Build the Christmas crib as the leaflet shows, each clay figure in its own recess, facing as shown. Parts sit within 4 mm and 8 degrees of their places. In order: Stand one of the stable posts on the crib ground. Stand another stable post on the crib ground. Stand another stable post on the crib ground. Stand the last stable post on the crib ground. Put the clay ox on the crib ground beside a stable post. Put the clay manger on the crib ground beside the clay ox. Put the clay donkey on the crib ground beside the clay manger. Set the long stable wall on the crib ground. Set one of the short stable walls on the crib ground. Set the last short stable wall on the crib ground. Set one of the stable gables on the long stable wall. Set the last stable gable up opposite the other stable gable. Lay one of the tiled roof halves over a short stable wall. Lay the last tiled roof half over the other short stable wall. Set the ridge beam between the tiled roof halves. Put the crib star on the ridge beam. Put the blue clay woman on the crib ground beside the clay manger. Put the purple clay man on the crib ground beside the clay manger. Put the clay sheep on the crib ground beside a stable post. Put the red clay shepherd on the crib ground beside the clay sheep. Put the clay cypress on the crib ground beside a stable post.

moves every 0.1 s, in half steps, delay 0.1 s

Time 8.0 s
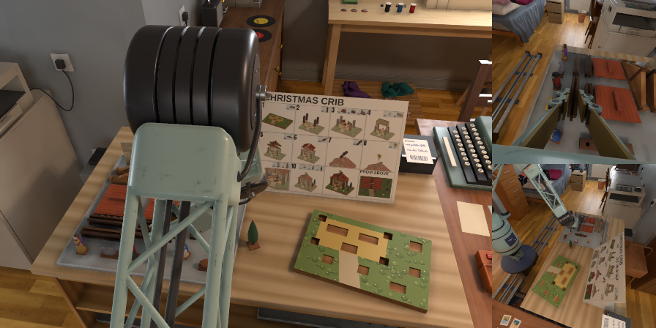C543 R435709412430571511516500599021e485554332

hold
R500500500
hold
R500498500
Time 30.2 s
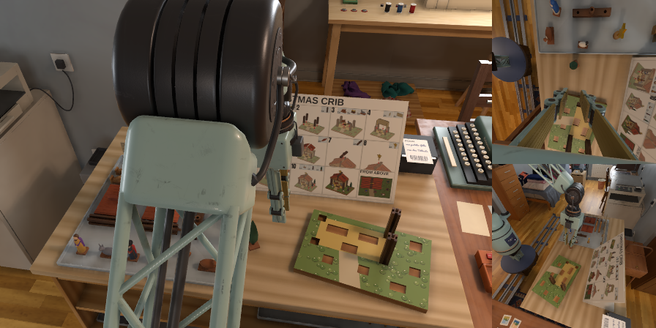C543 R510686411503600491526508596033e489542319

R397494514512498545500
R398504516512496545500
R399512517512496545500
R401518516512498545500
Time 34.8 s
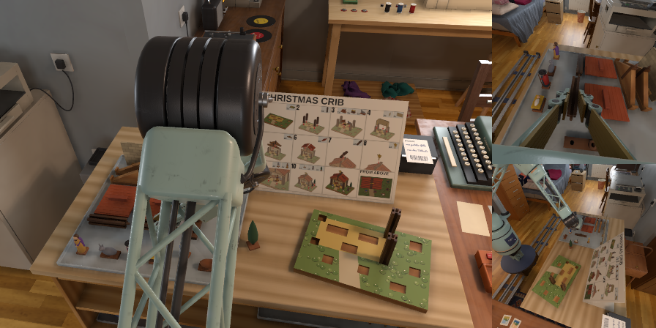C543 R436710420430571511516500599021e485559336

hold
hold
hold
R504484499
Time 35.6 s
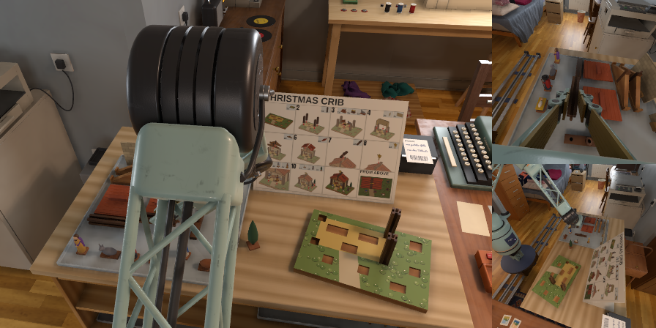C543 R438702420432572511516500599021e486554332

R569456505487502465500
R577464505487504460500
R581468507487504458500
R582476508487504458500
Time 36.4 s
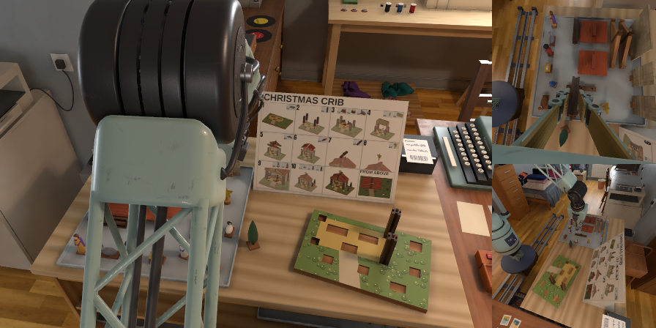C543 R471687422476597500523506597021e480544323

R585492509490506455500
R587492509492504454500
R587494509492504454500
R586494510492504454500
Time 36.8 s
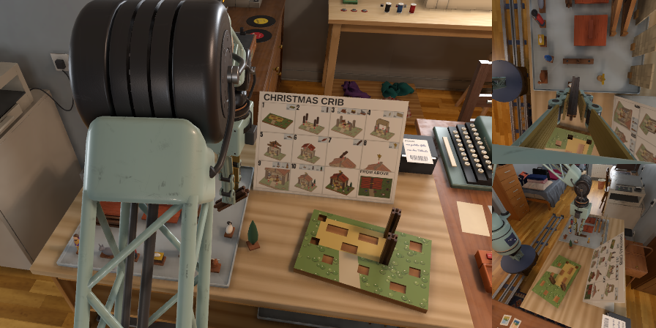C543 R486685424500600494528506596021e478546325

R584498512490504455500
R586498510490504455500
R586502510492504454500
R585506509494504453500
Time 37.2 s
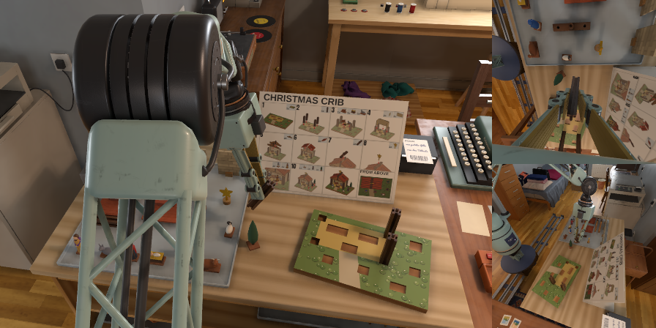C543 R506684426531594487533503594021e475553332

R584508512494504453500
R583514510492502454500
R583518510493502456500
R583528510495502455500
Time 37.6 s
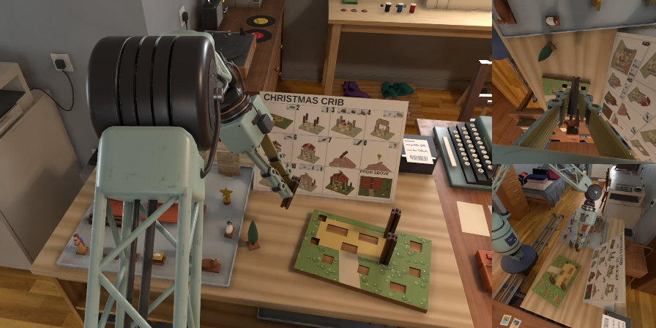C543 R523686428555581481536497593021e473563341

R579538511496502459500
R566546510497500468500
R549548507497498478500
R527542503499498488500
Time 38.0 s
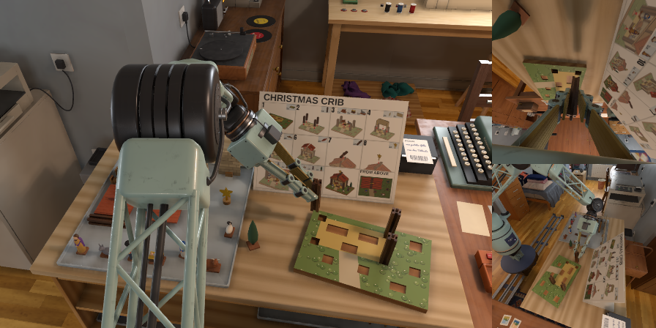C543 R538693430572565478536492593021e474576350

R511536502
R500520500
hold
R500502500
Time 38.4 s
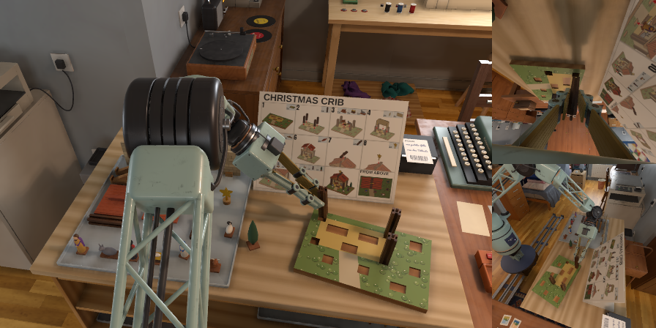C543 R540699431575563478535490593021e474579352

hold
hold
hold
R500502500
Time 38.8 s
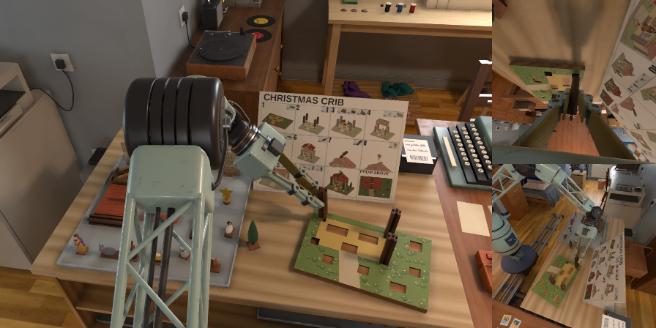C543 R540699431574563478535491593021e474579352

R500506500
R501510502502500499500
R501512502
R500510500
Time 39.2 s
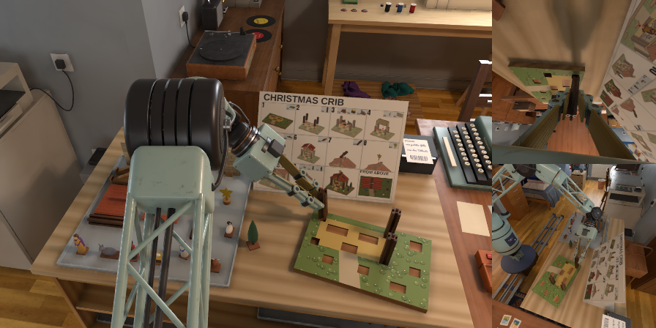C543 R541701431575563478535490593021e474580352

R496506498
R494502499
R493500497
R496502498498500501500
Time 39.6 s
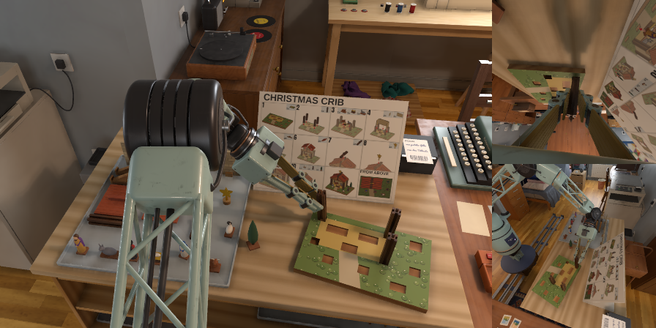C543 R540702430575563479535489593021e474580352

R500502500496500508500
R507502503493500515500
R510502503493500517500
R510504503495500513500
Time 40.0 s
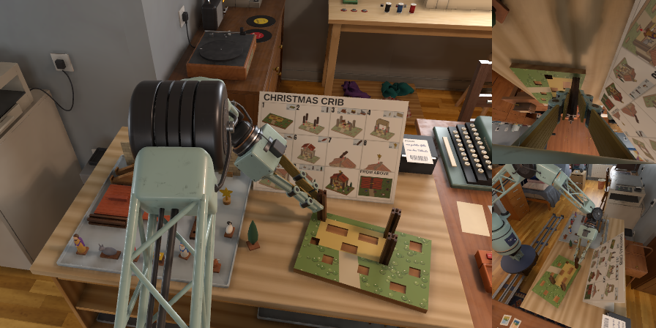C543 R540702431571566476536495593021e475581353

R507504503497498510500
R508506504496498508500
R507506503497500507500
R504510502
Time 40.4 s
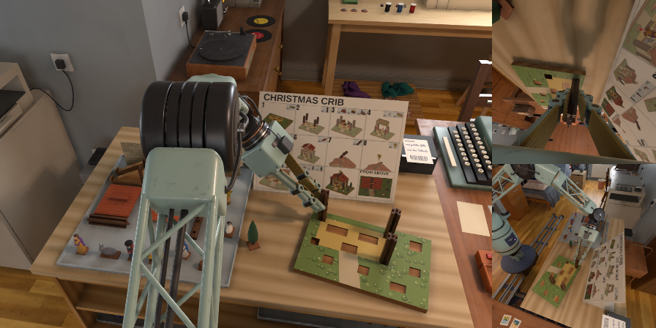C543 R542703431566571474536501593021e479581353

R503508500
hold
R500502500
hold
R500502500500500500512
hold
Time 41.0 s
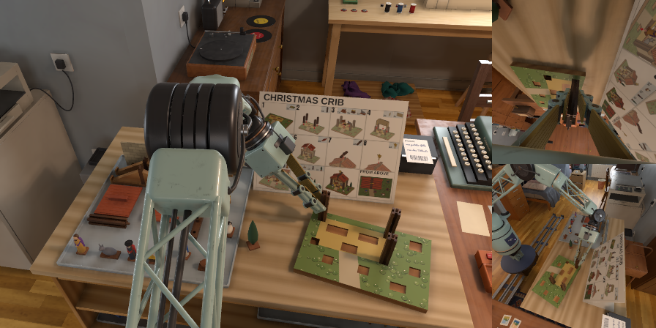C543 R542704431565571474536501593021e480582353

hold
hold
hold
R491490504
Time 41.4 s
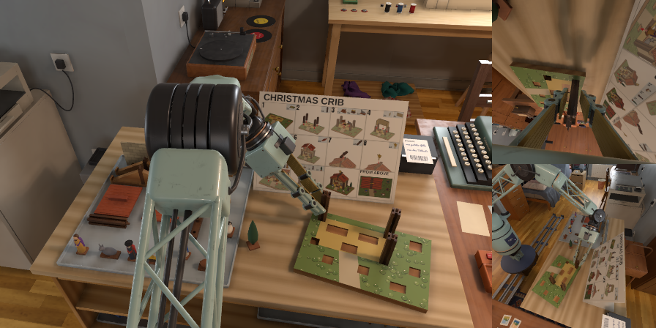C543 R542705431565571474536501593033e480582353

R480476509
R468464513
R462460515
R456470514
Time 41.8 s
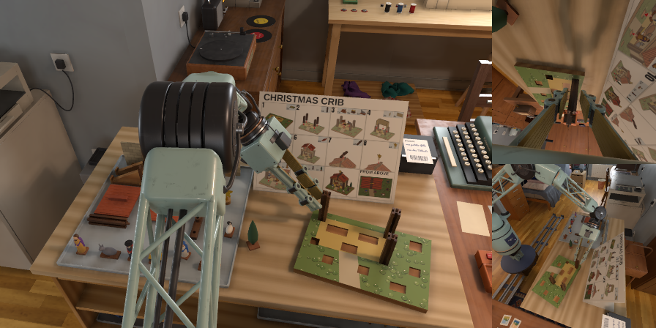C543 R539701433565571474536501593033e478581353

R453484509
R451500507
R453504506
R465496505
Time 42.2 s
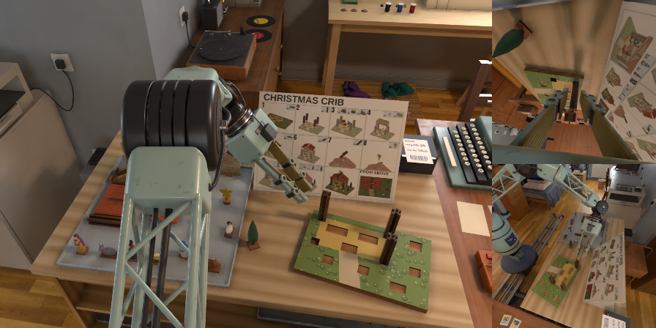C543 R529696435565571474536501593033e472581353

R478482503
R491480501500500500500
hold
hold
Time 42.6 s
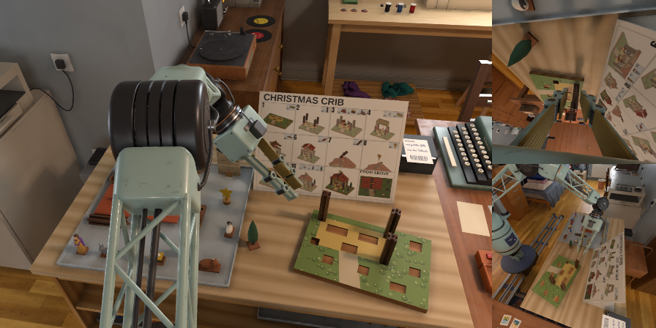C543 R524694436565571474536501593033e469580353

hold
R500500500
B500505500
B500515500
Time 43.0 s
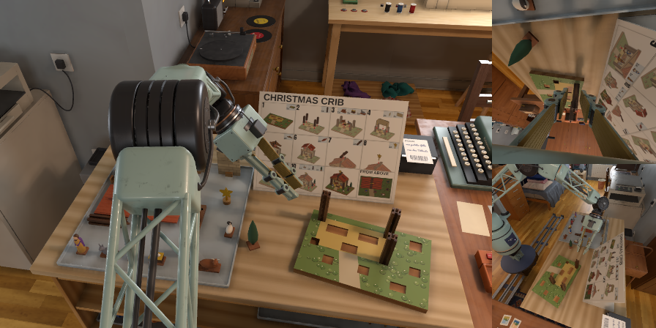C543 R524694436565571474536501593033e469581353

B500529500
B500542500
B500552500
B500558500
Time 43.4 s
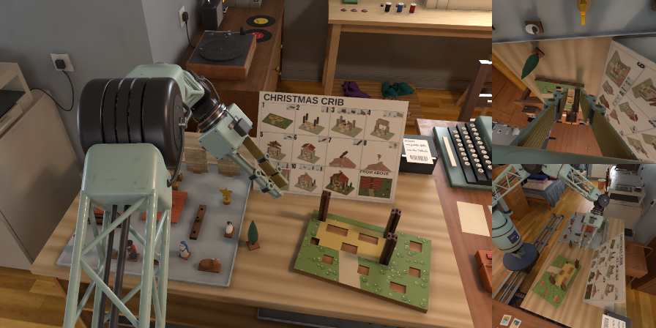C543 R511694438565571474536501593033e459580354

B499561500
B499559500
B500553500
B500544500
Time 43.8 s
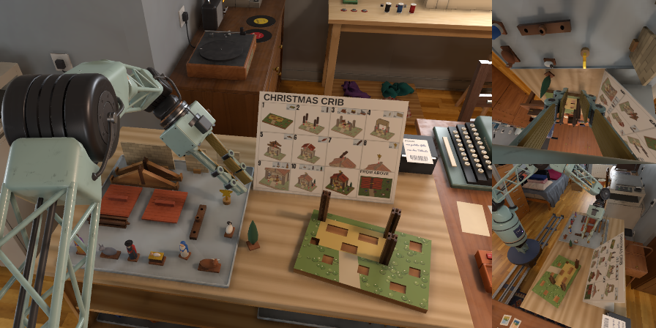C543 R487694442566571474536501593033e435581358

B500533500
B500519500
hold
hold
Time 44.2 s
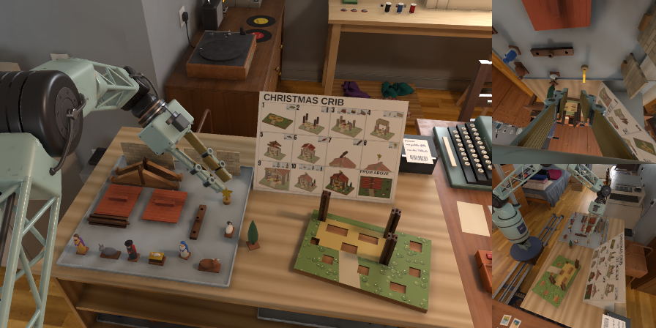C543 R475694444566571474536501593033e420581360

hold
hold
hold
hold
R490492503
